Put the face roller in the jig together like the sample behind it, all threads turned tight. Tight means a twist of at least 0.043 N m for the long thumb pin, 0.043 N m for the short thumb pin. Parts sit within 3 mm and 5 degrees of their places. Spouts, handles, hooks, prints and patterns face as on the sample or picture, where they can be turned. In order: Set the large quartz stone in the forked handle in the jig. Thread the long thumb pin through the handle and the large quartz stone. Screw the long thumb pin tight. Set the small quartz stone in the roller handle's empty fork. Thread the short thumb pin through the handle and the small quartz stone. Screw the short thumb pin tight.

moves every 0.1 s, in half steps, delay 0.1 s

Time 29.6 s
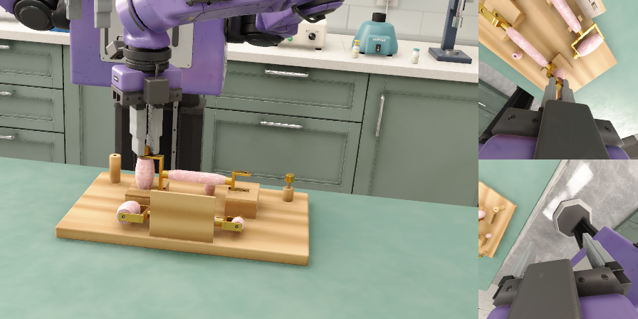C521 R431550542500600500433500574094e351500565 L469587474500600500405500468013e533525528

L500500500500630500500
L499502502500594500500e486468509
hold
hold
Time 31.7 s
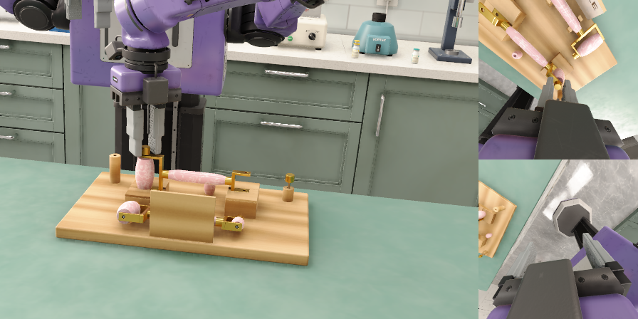C521 R431550542500600500433500574094e351500565 L469587475501600500434501425021e530520529

L500500500499358502500
L500500500499356502500
L500500500500356500500
L500500500500356500500
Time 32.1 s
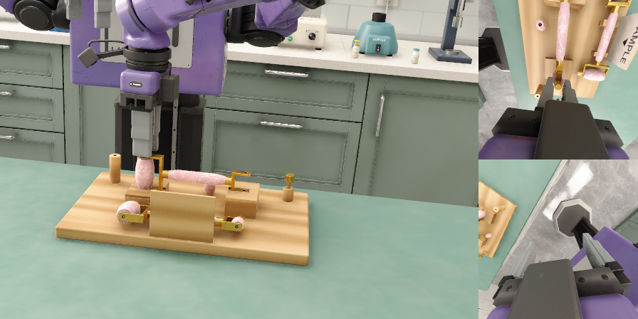C521 R431550542500600500433500574094e351500565 L469587475500600500502500400021e531520529

L500500500500358500500
L499500502500358500500
L500500500500358500500e496494502
L500500500498358499500
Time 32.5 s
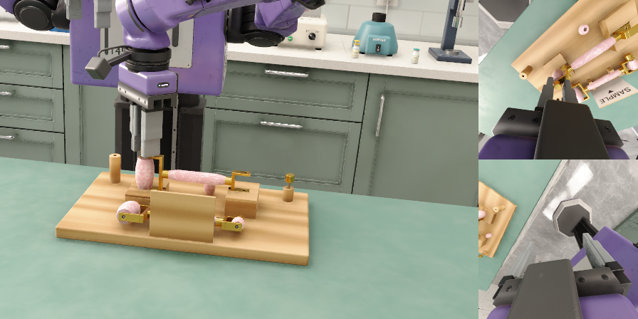C521 R431550542500600500433500574094e351500565 L469587475500600500575500434021e531520529

L500500500498358499500
L500498500498358499500
L500500500500356500500
L500500500500356500500
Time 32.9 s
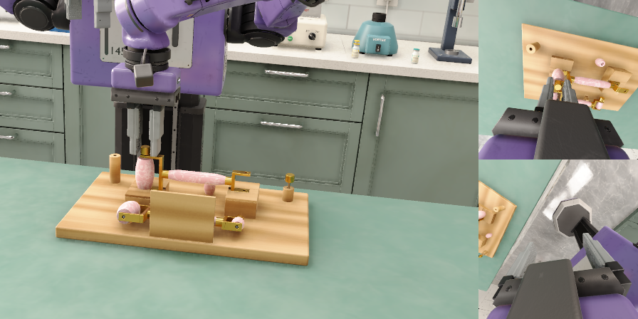C521 R431550542500600500433500574094e351500565 L469587475501600500599499512021e530519530

L500500500499356502500
L499500502500366500500
L500498500500392500500
L500500500500424500487
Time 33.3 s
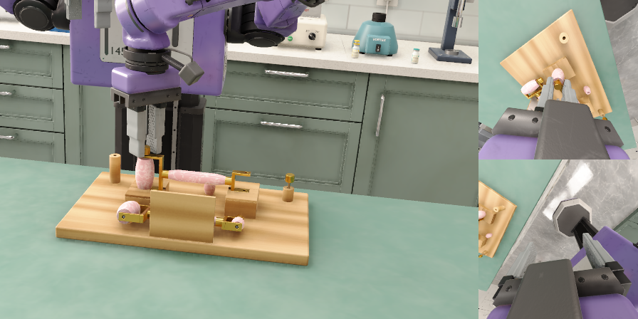C521 R431550542500600500433500574094e351500565 L469587475500600500559500580021e530519530

L500500500500458500500
hold
hold
L500500500500510500500
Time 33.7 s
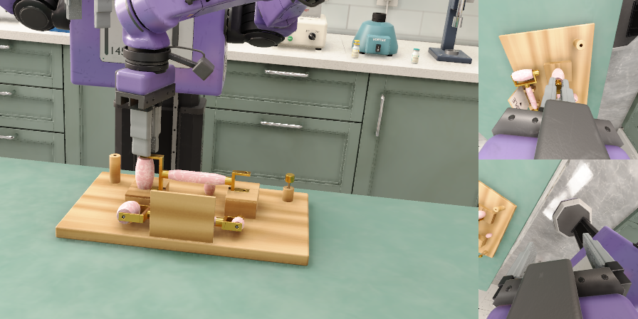C521 R431550542500600500433500574094e351500565 L469587474500600500537500593013e530519530

L500500500500538500495
L500500500500572500500
L500500500500604500500
L500502500500626500500
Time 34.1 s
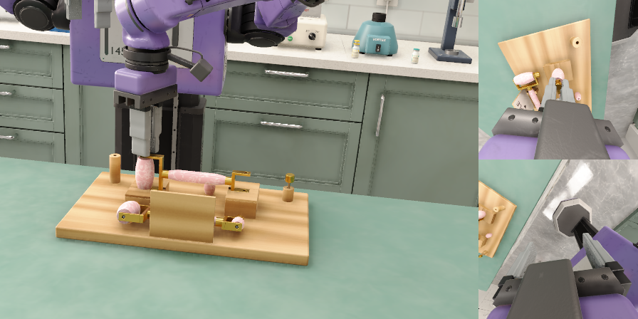C521 R431550542500600500433500574094e351500565 L469587474500600500559500581013e530519530

L500502500500636500500
L500502500500640500500
L500502500500642500500
L500502500500642500500
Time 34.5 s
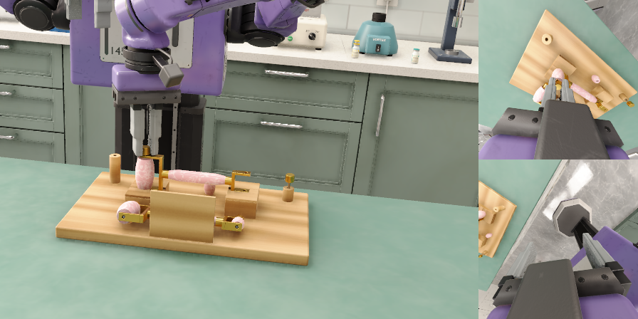C521 R431550542500600500433500574094e351500565 L469587474500600500599500515013e530519530

L500502500500642500500
L500502500500642500500
L500502500501644498500
L500502500501644498500
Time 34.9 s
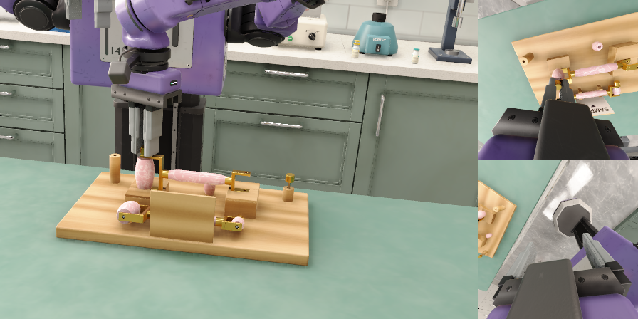C521 R431550542500600500433500574094e351500565 L469587475500600499577499437013e531520529

L500502500503642500500
L500502500502642501500
L500502500502642501500
L500500500500642500500
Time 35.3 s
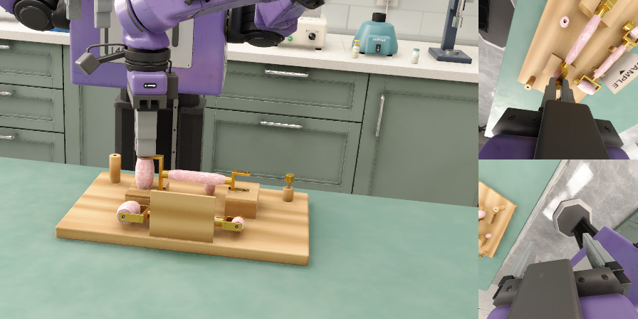C521 R431550542500600500433500574094e351500565 L469587474500600500505500400013e531520529

L500500500501642498500
L500500500501642498500
L500500500501642498500
L502500501500644500500
